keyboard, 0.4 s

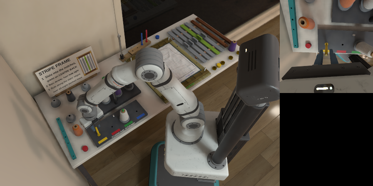R -266 1079 550, 0 100 0, 73 0 68, 21. Base. Camera 1998, -3 82 57, 100 4 0

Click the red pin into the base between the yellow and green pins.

> d6 r37 w7 z11
